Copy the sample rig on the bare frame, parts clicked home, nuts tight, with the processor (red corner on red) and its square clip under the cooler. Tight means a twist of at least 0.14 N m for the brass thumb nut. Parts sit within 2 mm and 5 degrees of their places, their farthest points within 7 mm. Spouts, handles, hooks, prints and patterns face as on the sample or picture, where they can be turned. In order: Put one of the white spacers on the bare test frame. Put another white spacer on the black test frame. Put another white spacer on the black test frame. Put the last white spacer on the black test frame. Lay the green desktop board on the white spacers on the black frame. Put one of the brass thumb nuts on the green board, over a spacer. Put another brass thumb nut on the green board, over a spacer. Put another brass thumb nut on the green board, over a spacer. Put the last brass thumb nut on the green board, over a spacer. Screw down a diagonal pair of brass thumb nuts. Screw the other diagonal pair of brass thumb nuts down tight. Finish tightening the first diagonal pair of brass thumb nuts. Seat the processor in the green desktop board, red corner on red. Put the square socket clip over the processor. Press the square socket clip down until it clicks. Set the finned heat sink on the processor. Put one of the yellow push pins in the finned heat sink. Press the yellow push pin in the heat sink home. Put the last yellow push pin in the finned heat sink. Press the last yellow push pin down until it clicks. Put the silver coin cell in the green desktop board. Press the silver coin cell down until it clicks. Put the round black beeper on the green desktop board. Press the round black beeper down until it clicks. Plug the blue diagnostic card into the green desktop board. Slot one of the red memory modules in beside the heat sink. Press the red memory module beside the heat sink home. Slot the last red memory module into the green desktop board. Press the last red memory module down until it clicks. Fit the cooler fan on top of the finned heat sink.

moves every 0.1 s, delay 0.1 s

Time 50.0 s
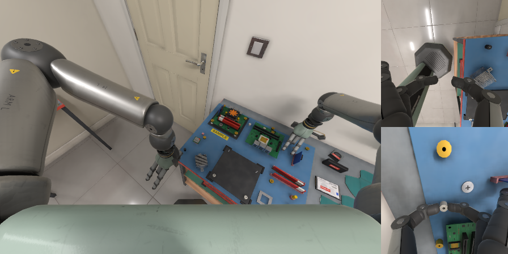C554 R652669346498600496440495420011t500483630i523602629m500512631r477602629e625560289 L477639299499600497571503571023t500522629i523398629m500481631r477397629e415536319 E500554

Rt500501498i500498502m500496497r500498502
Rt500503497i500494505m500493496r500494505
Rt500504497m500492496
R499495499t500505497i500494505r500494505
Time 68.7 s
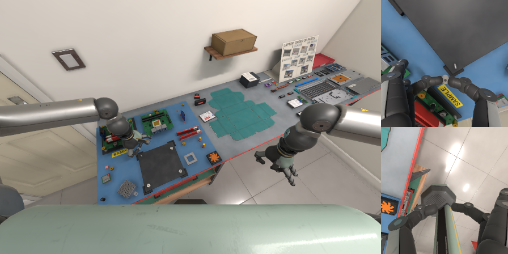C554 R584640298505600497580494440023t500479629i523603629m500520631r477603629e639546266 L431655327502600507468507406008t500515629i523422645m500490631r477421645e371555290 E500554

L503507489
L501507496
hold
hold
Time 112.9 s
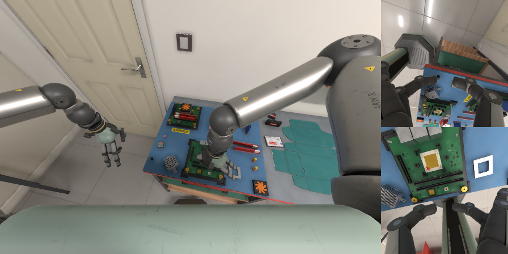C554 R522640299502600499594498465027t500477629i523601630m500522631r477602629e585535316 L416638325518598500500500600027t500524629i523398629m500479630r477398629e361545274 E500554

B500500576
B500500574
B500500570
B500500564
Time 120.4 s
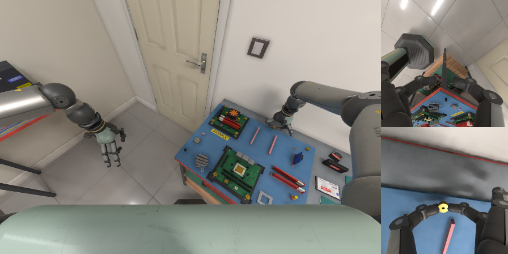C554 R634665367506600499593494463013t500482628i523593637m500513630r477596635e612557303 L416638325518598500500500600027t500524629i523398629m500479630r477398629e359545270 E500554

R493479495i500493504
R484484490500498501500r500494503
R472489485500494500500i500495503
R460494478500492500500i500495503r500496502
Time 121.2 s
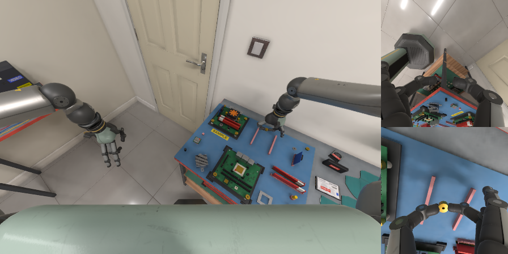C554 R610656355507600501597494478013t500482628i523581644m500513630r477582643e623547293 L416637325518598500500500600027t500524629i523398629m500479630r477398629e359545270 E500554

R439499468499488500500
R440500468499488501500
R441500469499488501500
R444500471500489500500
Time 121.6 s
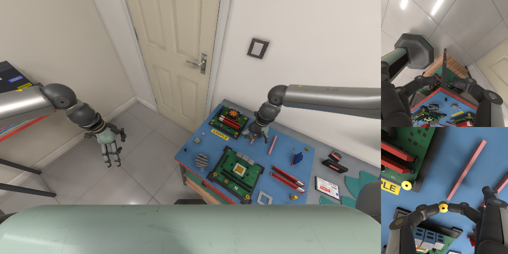C554 R584656342507600501600493496013t500482628i523580644m500513630r477578645e621546295 L416638325518598500500500600027t500524629i523398629m500479630r477398629e359545270 E500554

R448499472500490500500e479499520
R457500476499492501500
R465502482499494501500
R477505487500496500500
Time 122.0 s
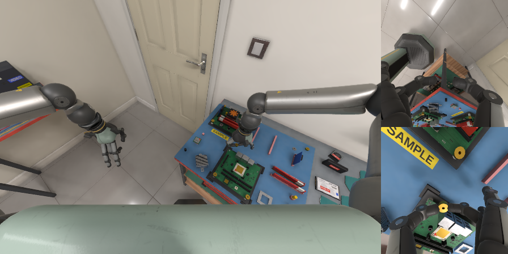C554 R562656331507600502599493511013t500482628i523580645m500513630r477578645e613546303 L416638325518598500500500600027t500524629i523398629m500479630r477398629e359545270 E500554

R489507493
R497506497500500501500
R501503499
hold
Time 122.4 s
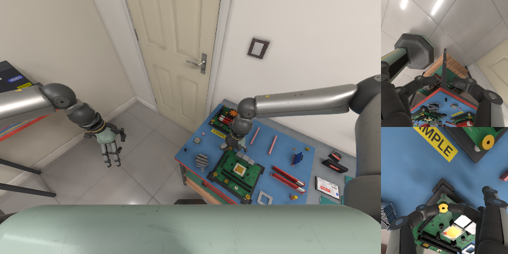C554 R555659328506600502599493514013t500482628i523580645m500513630r477578645e609548306 L416638325518598500500500600027t500524629i523398629m500479630r477398629e359545270 E500554

hold
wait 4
R501500499
hold
hold
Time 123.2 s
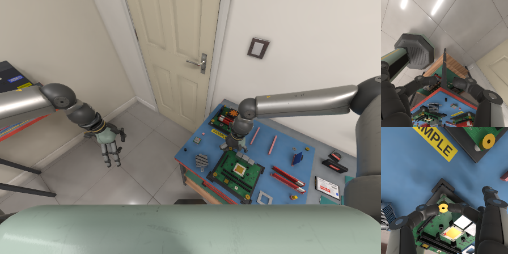C554 R555659328506600502599494514013t500482628i523580645m500513630r477578645e609548306 L416638325518598500500500600027t500524629i523398629m500479630r477398629e359545270 E500554

hold
R502500500501500501500
R502501501502500502500
R502504501
R502507500
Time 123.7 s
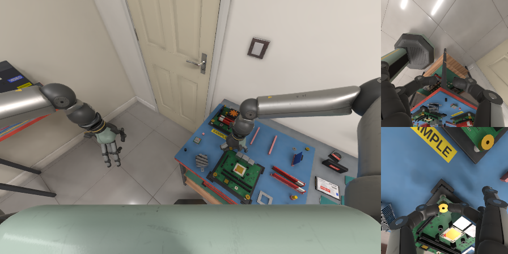C554 R556659328505600503599495514013t500482628i523580645m500513630r477578645e611549305 L416638325518598500500500600027t500524629i523398629m500479630r477398629e359545270 E500554

R501507499
R500505499
hold
hold
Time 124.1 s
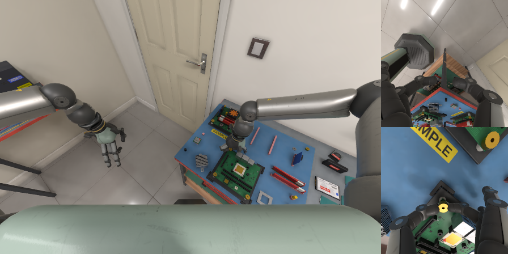C554 R556662328504600503599495514013t500482628i523580645m500513630r477578645e611551305 L416638325518598500500500600027t500524629i523398629m500479630r477398629e359545270 E500554

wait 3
Rt500502499m500496498
Rt500500499m500499500
Rt500499500m500501500
hold
Rt500499500m500501500
R501500499t500499500m500501500
Rt500495500i500501499m500506499r500502499
Rt500491501i500511493m500509500r500513493
Rt500492500i500513492r500514492
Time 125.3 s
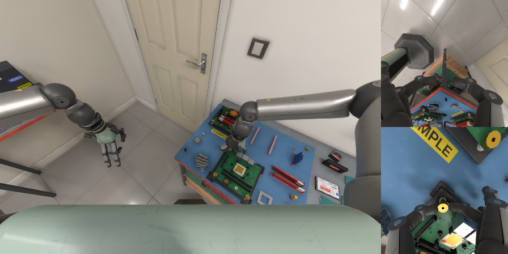C554 R556663328504600504599495514018t500479629i523580644m500515631r477578645e611551305 L416638325518598500500500600027t500524629i523398629m500479630r477398629e359545270 E500554

Rt500497500i500515491r500514492
Rt500501500i500512491r500513491
Ri500510492r500511492
R500498499
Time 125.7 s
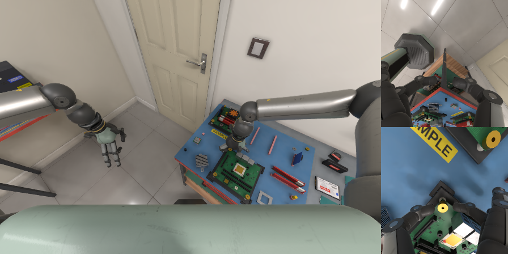C554 R556663328504600504599495514032t500473629i523596635m500523631r477595636e611551305 L416638325518598500500500600027t500524629i523398629m500479630r477398629e359545270 E500554

R500495500r500504496
R500492500r500503497
R501489499i500501499r500504497
R501487499r500503498
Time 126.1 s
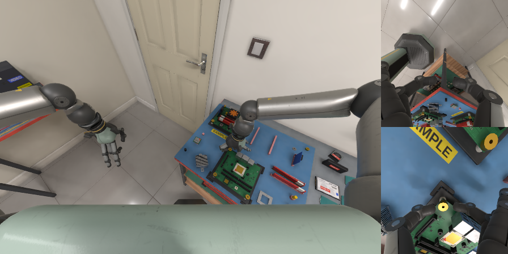C554 R556661328504600504599495514031t500475629i523602630m500523631r477599632e611550305 L416638325518598500500500600027t500524629i523398629m500479630r477398629e359545270 E500554

R501485499r500503497
R510486499500505500500
R528489500500514500500
R547493501500523500500r500503497
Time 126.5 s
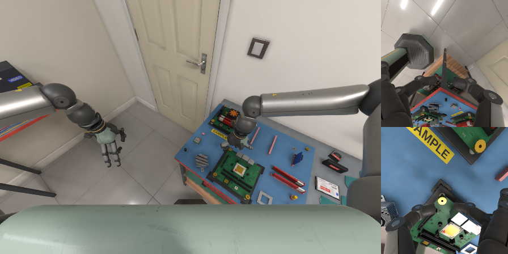C554 R557655328504600504599495511031t500475629i523602629m500523631r477600631e613547303 L416638325518598500500500600027t500524629i523398629m500479630r477398629e359545270 E500554

R561497502499531501500e535497464
R567499502499535501500
R571499502500537500500
R570500502500537500500
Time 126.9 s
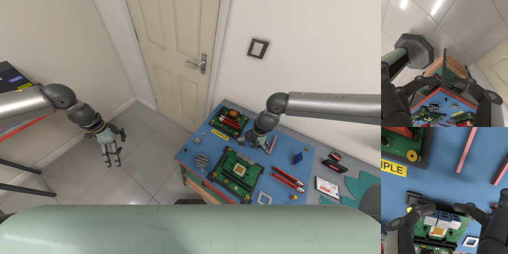C554 R581654329504600501595496469031t500475629i523602629m500523631r477600632e627546288 L416638325518598500500500600027t500524629i523398629m500479630r477398629e359545270 E500554

R569499502499536500500
R569499502499536500500
R567499502500536500500
R568500502500536500500
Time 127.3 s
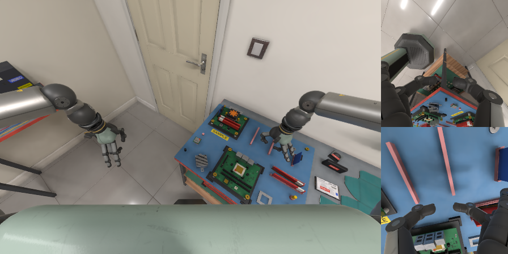C554 R611654330503600498564496424031t500475629i523602629m500523631r477600632e636548273 L416638325518598500500500600027t500524629i523398629m500479630r477398629e359545270 E500554

R569500502500536500500e503500493 Le501500501
R568499502500536500500
R568498502500537500500
R564499501500534500500
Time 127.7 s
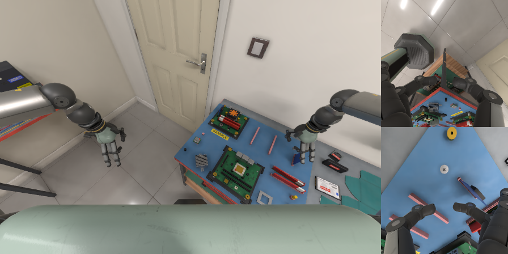C554 R640653331500600496515496401031t500475629i523602629m500523631r477600632e638548268 L416637325518598500500500600027t500524629i523398629m500479630r477398629e359544270 E500554

R561500502500532499500
R548505501500525499500
R532514500500515499500
R517517500500507499500
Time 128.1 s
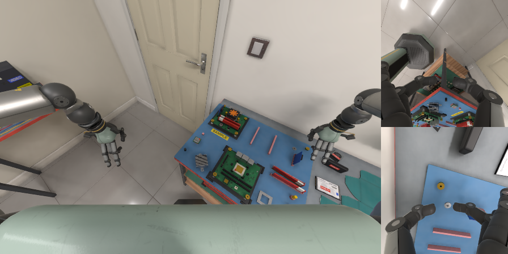C554 R666654331498600496469496405031t500475629i523602629m500523631r477600632e635552274 L416637325518598500500500600027t500524629i523398629m500479630r477398629e359544270 E500554

R506514499
R501508499
R499503499
hold
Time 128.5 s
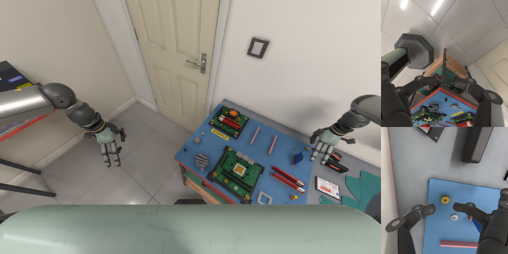C554 R671661331498600496463496407031t500475629i523602629m500523631r477600632e633556279 L416637325518598500500500600027t500524629i523398629m500479630r477398629e359544270 E500554

hold
hold
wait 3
R498498498
hold
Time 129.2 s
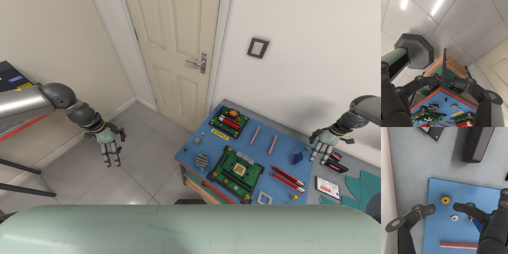C554 R670661331499600496463496407031t500475629i523602629m500523631r477600632e633556279 L416637325518598500500500600027t500524629i523398629m500479630r477398629e359544270 E500554

R499498499
hold
hold
R498503498
R497508497499500500500
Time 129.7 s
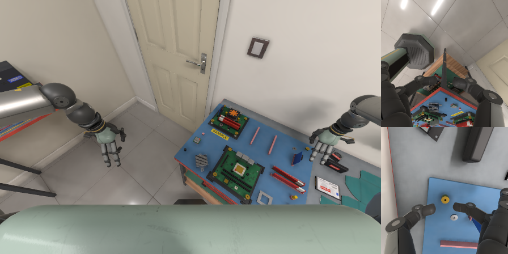C554 R670661331499600496463496407031t500475629i523602629m500523631r477600632e633556279 L416637325518598500500500600027t500524629i523398629m500479630r477398629e359544270 E500554

R497513497
R498515498
R499513498
R499508499
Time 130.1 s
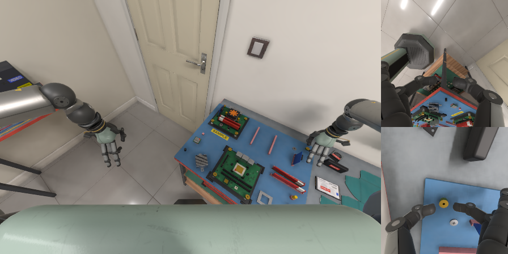C554 R670666331499600495463495407031t500475629i523602629m500523631r477600632e632559280 L416637325518598500500500600027t500524629i523398629m500479630r477398629e359544270 E500554

R499503499500500499500
hold
R499498499500500500500
hold
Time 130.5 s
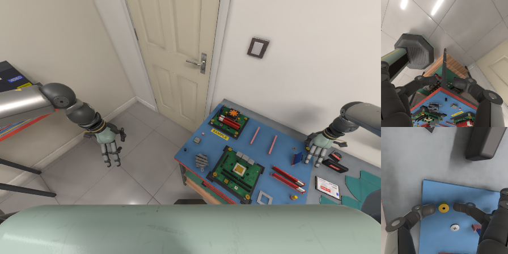C554 R669669331499600495463495407031t500475629i523602629m500523631r477600632e631560281 L416637325518598500500500600027t500524629i523398629m500479630r477398629e359544270 E500554

hold
Rt500502500m500498500r500503497
Rt500505500m500495500
hold
Rt500504500m500495500r500503497
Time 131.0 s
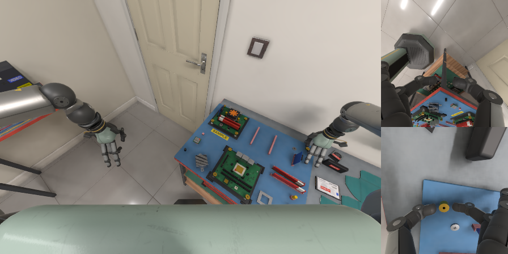C554 R669668331499600495463495407026t500477629i523602629m500520631r477600632e631560281 L416637325518598500500500600027t500524629i523398629m500479630r477398629e359544270 E500554

Rt500503500m500495500
Rt500503500m500495500
Rt500503500m500495500
Rt500504500m500495500
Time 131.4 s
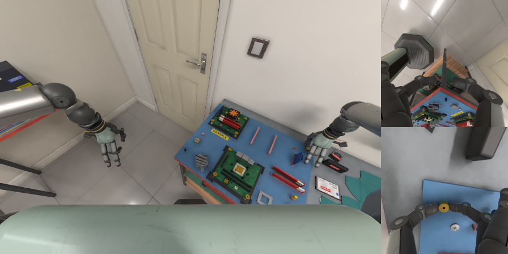C554 R669668331499600495463495407017t500480629i523602629m500515631r477599632e631560281 L416637325518598500500500600027t500524629i523398629m500479630r477398629e359544270 E500554

Rt500500499m500499499
Rt500501498i500498502m500496497r500502498
Rt500503497i500494505m500493496r500499501
Rt500504497m500492496r500496503
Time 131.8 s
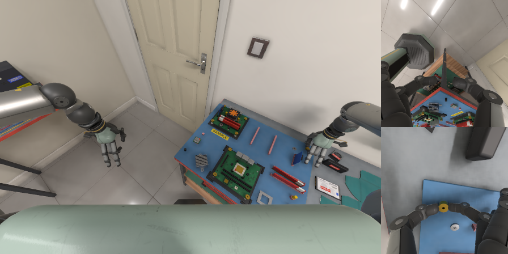C554 R669668331499600495463495407015t500481629i523602630m500513630r477599633e631560281 L416637325518598500500500600027t500524629i523398629m500479630r477398629e359544270 E500554

R499498499i500494505r500494504
R499493499t500505498i500494505m500493497r500494505
R500487499i500493505r500493504
R500481499i500493505r500493504
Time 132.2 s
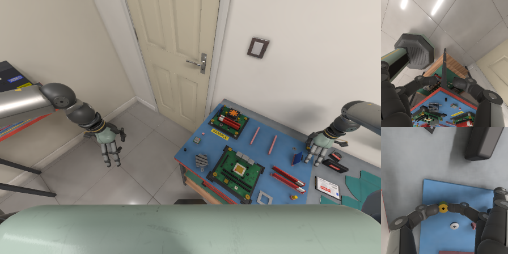C554 R669667331499600495463495407013t500482628i523595636m500512630r477593637e631560280 L416637325518598500500500600027t500524629i523398629m500479630r477398629e359544270 E500554

R499478498i500493504m500492497r500493504
R499477499i500493504r500493504
R499477499i500493504r500493504
R497477498i500493504m500492496r500494503
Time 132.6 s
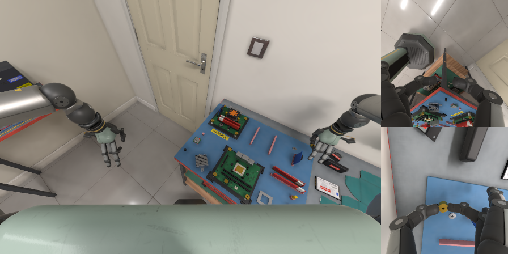C554 R669658331499600495463495407013t500482628i523586641m500512631r477584642e633555278 L416637325518598500500500600027t500524629i523398629m500479630r477398629e359544270 E500554

R492480496
R482483492500499500500
R472487487500497500500i500498501r500498501e511488475
R459492482500496500500
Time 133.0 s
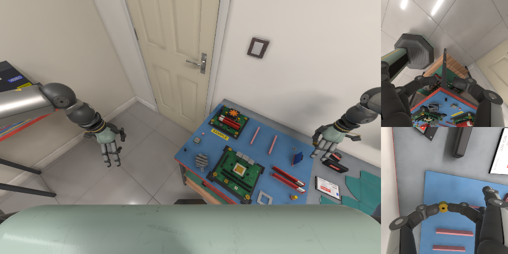C554 R664651328499600495464495407013t500482628i523581644m500512631r477579644e636551271 L416637325518598500500500600027t500524629i523398629m500479630r477398629e359544270 E500554

R448497478500496500500
R442499476499495500500
R440499475499494500500
R438499475500494501500
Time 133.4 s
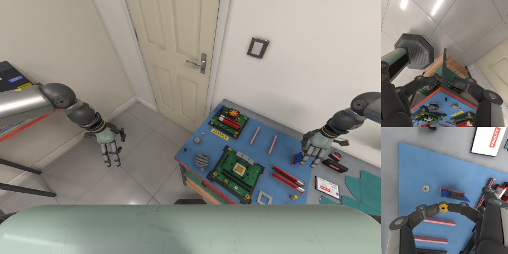C554 R642650320500600495471495404013t500482628i523580645m500512631r477578645e641549258 L416637325518598500500500600027t500524629i523398629m500479630r477398629e359544270 E500554

R438499475500495501500
R439499474500495501500
R439500474499494501500
R439500475499494501500
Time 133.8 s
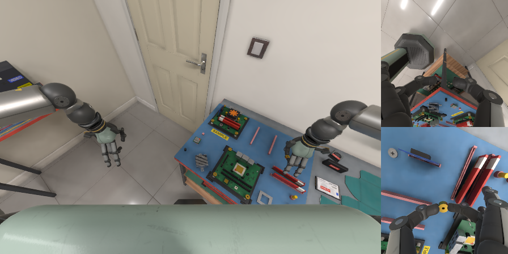C554 R615650309501600495478495402013t500482628i523580645m500512631r477578645e643551252 L416638325518598500500500600027t500524629i523398629m500479630r477398629e359544270 E500554

R440500476500494501500e496497520
R444501477500495501500e494496525 Le499501500
R451504479500496501500
R469513486
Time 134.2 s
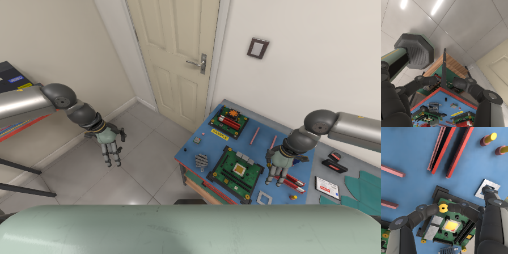C554 R591651300501600495486495401013t500482628i523580645m500512631r477578645e641550259 L416638325518598500500500600027t500524629i523398629m500479630r477398629e359544271 E500554

R484521492499499501500
R495520497
R499513499
hold
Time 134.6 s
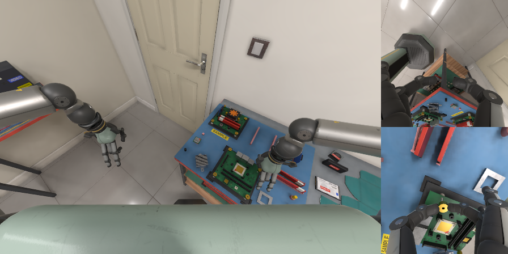C554 R584658297500600494488494401013t500482628i523580645m500512631r477578645e639552267 L416638325518598500500500600027t500524629i523398629m500479630r477398629e359545270 E500554

hold
R500499499
hold
hold
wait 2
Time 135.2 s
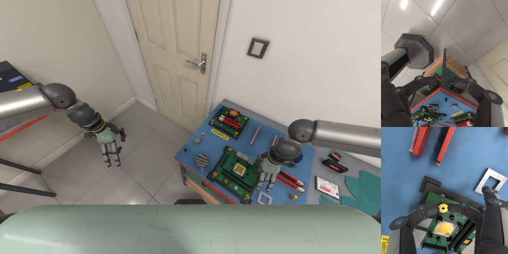C554 R584659297500600494488494401013t500482628i523580645m500512631r477578645e639553267 L416638325518598500500500600027t500524629i523398629m500479630r477398629e359545270 E500554

R501500500
hold
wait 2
R500503500
R501507500
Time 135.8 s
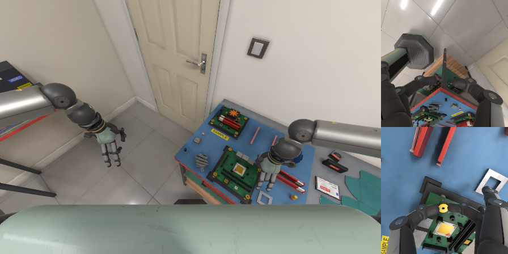C554 R584659297500600494488494401013t500482628i523580645m500512631r477578645e639553267 L416638325518598500500500600027t500524629i523398629m500479630r477398629e359545270 E500554

R501508500
R501508500
R500505499
hold
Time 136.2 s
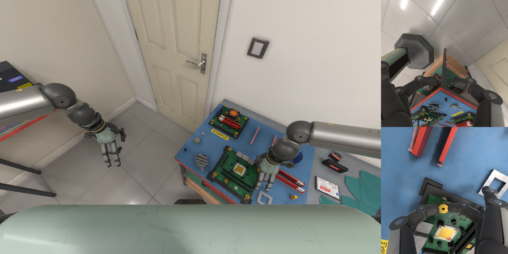C554 R585662298500600494488494401013t500482628i523580645m500512629r477578645e638554268 L416638325518598500500500600027t500524629i523398629m500479630r477398629e359545270 E500554

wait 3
Rt500502500m500495498
Rt500500499m500499500
Rt500499500m500501500
hold
Rt500499500m500501500
Rt500498500m500501500
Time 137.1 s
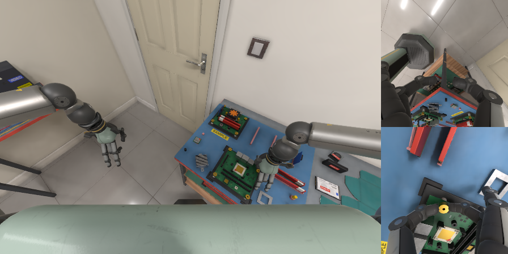C554 R585663298500600494488494401016t500481628i523580645m500515630r477578645e638554269 L416638325518598500500500600027t500524629i523398629m500479630r477398629e359545270 E500554

Rt500494501i500501499m500505500r500502499
Rt500493501i500512493m500508500r500513493
Rt500496501i500516490m500507500r500516490
Rt500499500i500516490m500504500r500517489
Rt500501500i500512491m500501500r500513491
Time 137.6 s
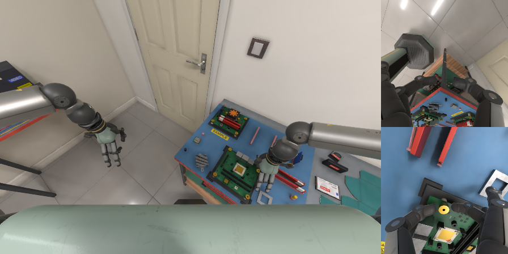C554 R585663298500600494488494401028t500476629i523589640m500521630r477587640e638554269 L416638325518598500500500600027t500524629i523398629m500479630r477398629e359545270 E500554

Ri500508493r500510493
R500498499i500505495r500506495
R500495499
R500492499i500502498
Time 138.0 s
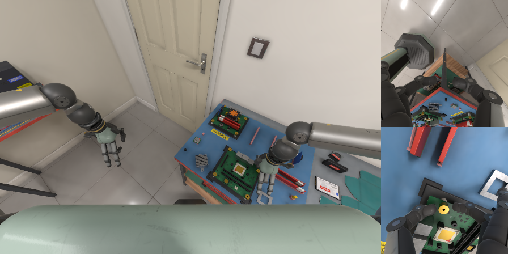C554 R585663298500600494488494401028t500476628i523600631m500522630r477602630e638554268 L416638325518598500500500600027t500524629i523398629m500479630r477398629e359545270 E500554

R500489499i500501500r500503497
R500480499
R500467499
R500458499e503485492 Le502500502
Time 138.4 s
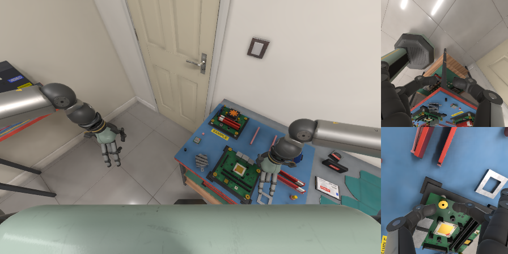C554 R585657298500600494488494401028t500476629i523603629m500522630r477599632e639552266 L416638325518598500500500600027t500524629i523398629m500479630r477398629e359545270 E500554

R501456499
R501466499
R500483499i500500499
hold
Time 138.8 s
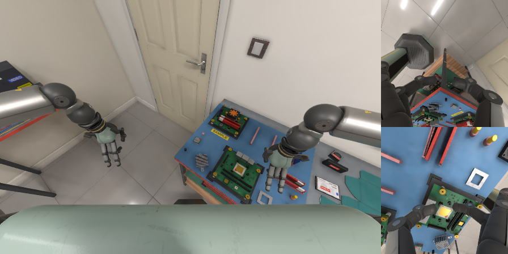C554 R585640298500600495488495401028t500476629i523602630m500522630r477600632e641547262 L416638325518598500500500600027t500524629i523398629m500479630r477398629e359545270 E500554

Ri500501499
Ri500504496
Ri500504496 B500500497
B500500488
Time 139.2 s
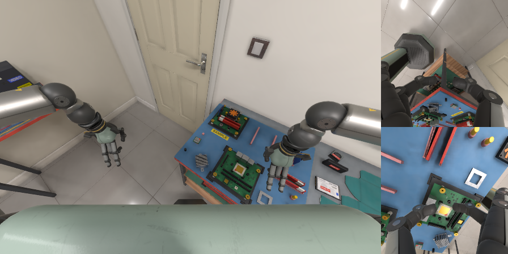C554 R585639298500600494488494401028t500476629i523600632m500522630r477600632e640547262 L416638325518598500500500600027t500524629i523398629m500479630r477398629e359545270 E500554

Ri500504497 B500500476
B500500462
Ri500503497 B500500451
Ri500501499 B500500441
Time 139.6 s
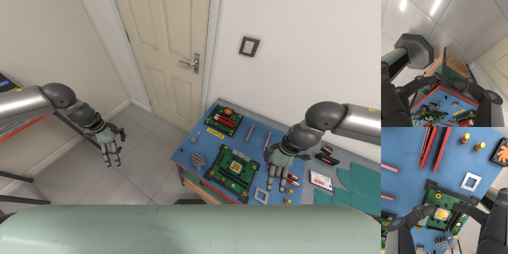C554 R585639298500600494488494401028t500476629i523602630m500522630r477600632e641547262 L416638325518598500500500600027t500524629i523398629m500479630r477398629e359545270 E500554

B500500434
B500500429
B500500426
B500500423
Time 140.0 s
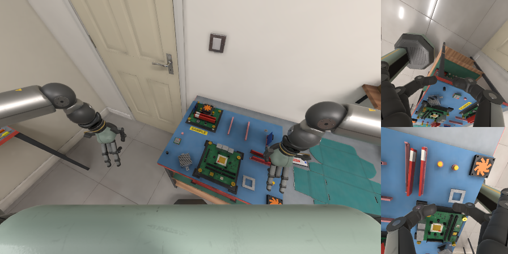C554 R585639298500600494488494401028t500476629i523603629m500522630r477600632e640547262 L416638325518598500500500600027t500524629i523398629m500479630r477398629e359545270 E500554

B500500427
B500500428
B500500435
B500500444
